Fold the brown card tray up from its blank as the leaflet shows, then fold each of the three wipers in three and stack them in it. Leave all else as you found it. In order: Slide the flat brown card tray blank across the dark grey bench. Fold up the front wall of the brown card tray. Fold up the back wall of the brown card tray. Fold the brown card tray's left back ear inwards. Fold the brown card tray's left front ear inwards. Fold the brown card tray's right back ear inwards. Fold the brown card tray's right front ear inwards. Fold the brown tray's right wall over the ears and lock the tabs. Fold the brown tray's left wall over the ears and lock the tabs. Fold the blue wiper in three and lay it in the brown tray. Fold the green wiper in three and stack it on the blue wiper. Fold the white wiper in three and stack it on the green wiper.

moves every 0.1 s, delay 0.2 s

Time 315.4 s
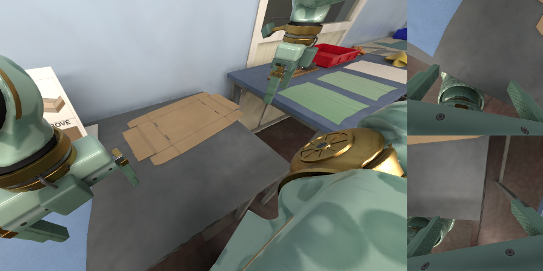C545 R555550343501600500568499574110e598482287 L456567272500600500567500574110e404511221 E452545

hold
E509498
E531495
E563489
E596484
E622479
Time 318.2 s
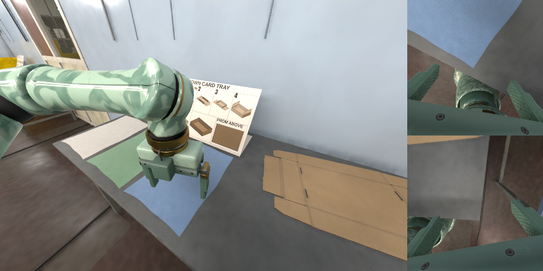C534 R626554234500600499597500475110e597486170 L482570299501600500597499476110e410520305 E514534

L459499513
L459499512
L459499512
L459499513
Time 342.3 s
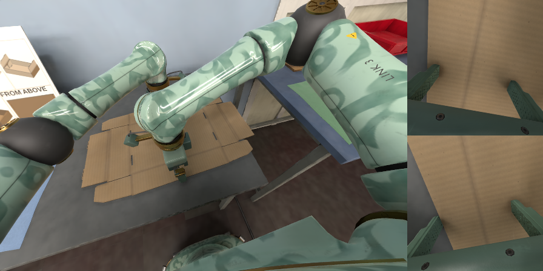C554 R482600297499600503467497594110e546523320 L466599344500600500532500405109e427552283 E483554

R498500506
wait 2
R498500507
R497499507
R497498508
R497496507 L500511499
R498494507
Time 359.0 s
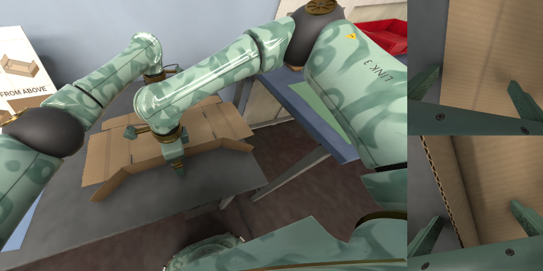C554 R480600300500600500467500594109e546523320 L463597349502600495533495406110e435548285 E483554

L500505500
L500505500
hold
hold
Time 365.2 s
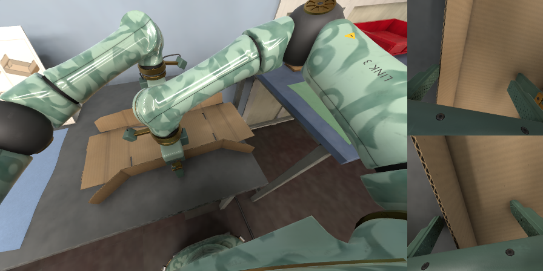C554 R480600300499600502467498594108e545523320 L467584338501600497534497406103e423543284 E483554

hold
L502506497496500499484
hold
L502507498497501499485
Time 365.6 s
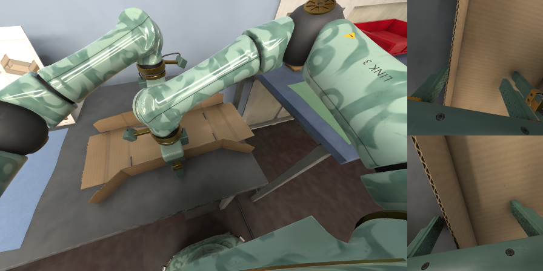C554 R480600300499600502467498594108e545523320 L468583337501600496534496406067e423542284 E483554

L501508499
L501508499498500499484
L501509499
L501508499
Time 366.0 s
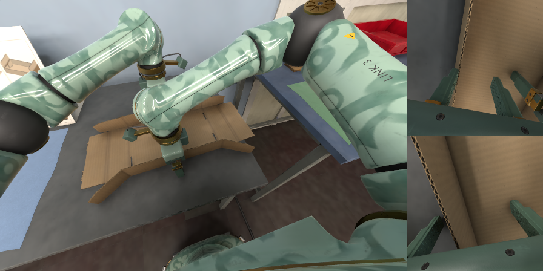C554 R480600300499600502467498594108e545523320 L468584336502600496534495406037e423543284 E483554

L502510496496501499500
L503512493493501498500
L503513493493500498500
L503514493493500498500
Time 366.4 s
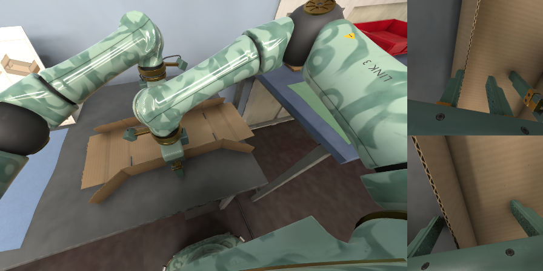C554 R480600301499600502467498594108e545524321 L469585335503600492534491406036e423543284 E483554

L503516493493500498500
L503516495493500498500
L501516496495500499500
L502512495497500499500
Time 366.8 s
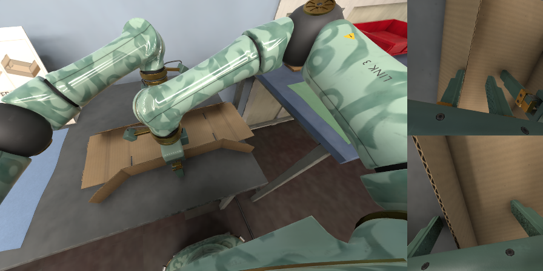C554 R480600300499600502467498594109e545523320 L470588331506598483533482407037e424545284 E483554

L502514494
L502515494497500500497
L502516495
L502516494497500499500
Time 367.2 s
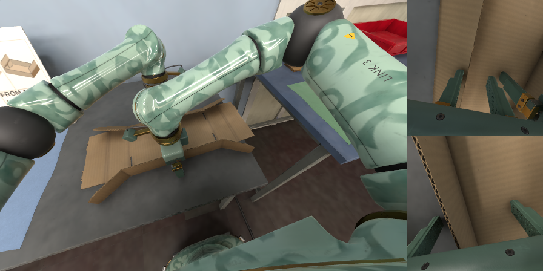C554 R480600300499600502467498594109e545523320 L470590330506598483533482408037e423546283 E483554

hold
L501514495
hold
L501513496
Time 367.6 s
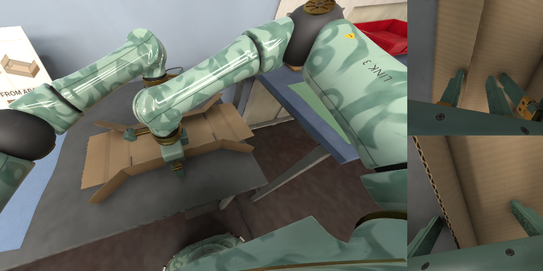C554 R480600300499600502467498594109e545523321 L471591330507598483534482408036e423547283 E483554

hold
hold
hold
hold
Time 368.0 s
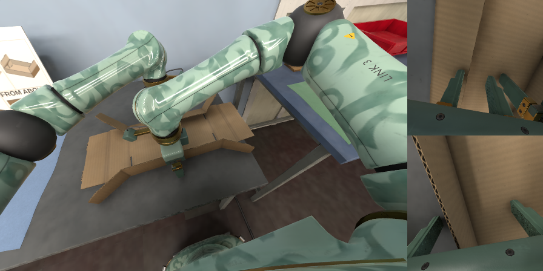C554 R480600300499600502467498594109e545523320 L471592329507598482533481408035e423548283 E483554

hold
hold
hold
hold
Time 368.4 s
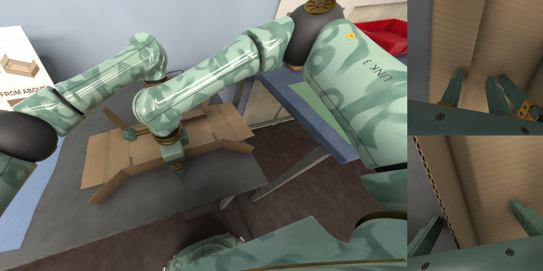C554 R480600300499600502467498594109e545523320 L471593329507598481533480408035e423548283 E483554

hold
L499501501
L498496504
L497492506501500501500
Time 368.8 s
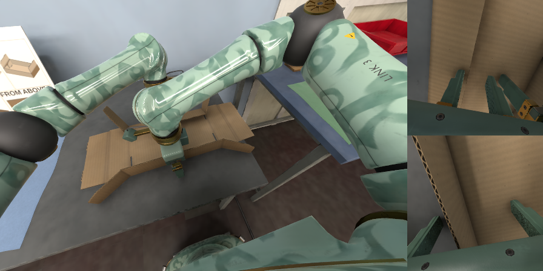C554 R480600300499600502467498594109e545523320 L471592329507598481533480408035e423548283 E483554

L497489507503500502500
L496488509504500502500
L496487511506500502500
L495487514506500502500
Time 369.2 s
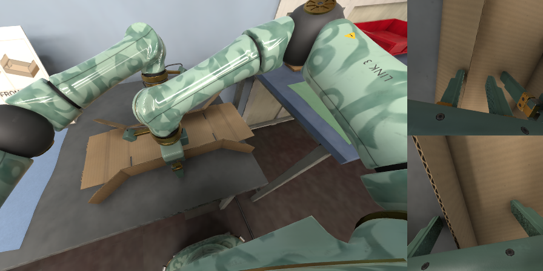C554 R480600300499600502467498594109e545523320 L470587332505599485534484407035e424544283 E483554

L493487516506500502500
L488491514505500502500
L481495511504501501500
L475496511504501501500
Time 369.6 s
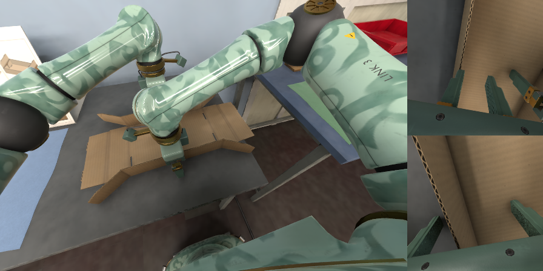C554 R480600300499600502467498594109e545523320 L466582338502600494534494406035e424541284 E483554

L470496511504500502496
L467498509503500501500
L464500507501500500494
L462501505500500500500e485506493
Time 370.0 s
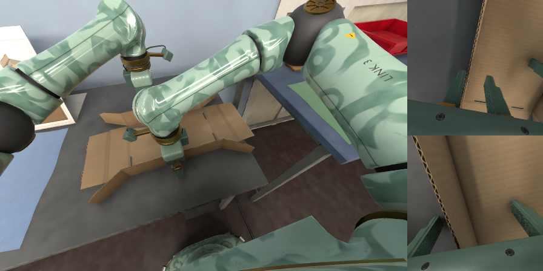C554 R480600300499600502467498594109e545523320 L453580342500600500533499406031e417541282 E483554

L460501505500500500495
L461501505
L462502505500500501496
L465501505
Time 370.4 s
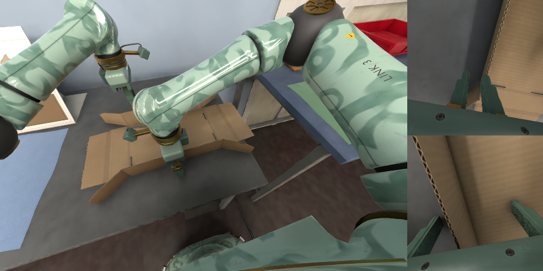C554 R480600300499600502467498594109e545523320 L436580344501600500533499406020e411542279 E483554

L468501505500500500497
L472501504
L478501503
L488501502
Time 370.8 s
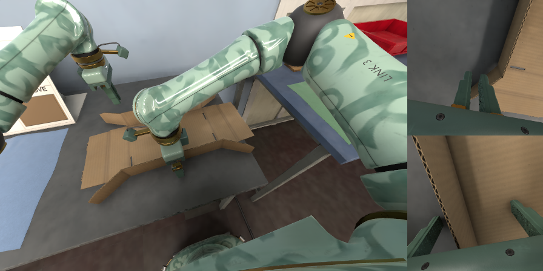C554 R480600300499600502467498594109e545523320 L422580346501600500533500406013e408542277 E483554

hold
hold
hold
hold
L498509502
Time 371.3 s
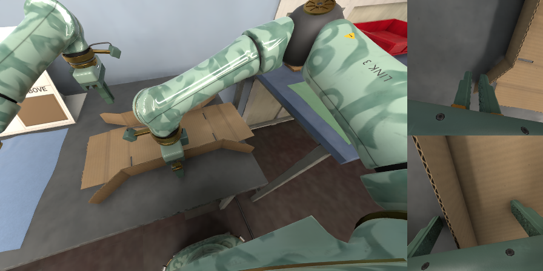C554 R480600300499600502467498594109e545523320 L419580346500600500533500406013e407542277 E483554

L497516502
L497519502
L498519502
L498519502
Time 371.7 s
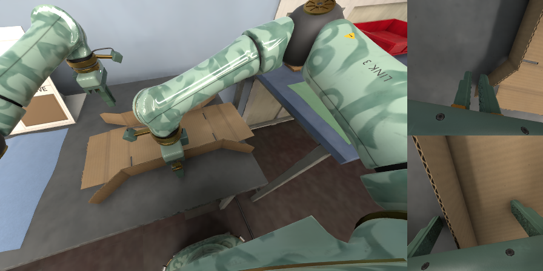C554 R480600300499600502467498594109e545523320 L418586346500600500533500406013e407545277 E483554

L496517501
L493511492
L490504482500500500507
L491501476
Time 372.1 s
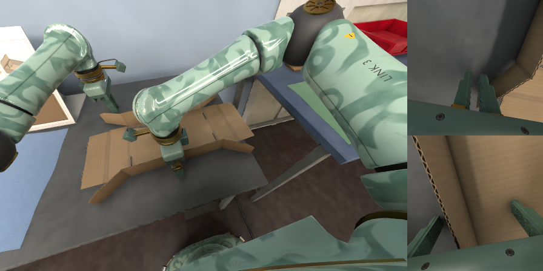C554 R480600300499600502467498594109e545523320 L416592345500600500533500406013e405549275 E483554

L495500476499500500521
L499501480499500500500
L502501485499500500520
L506502488
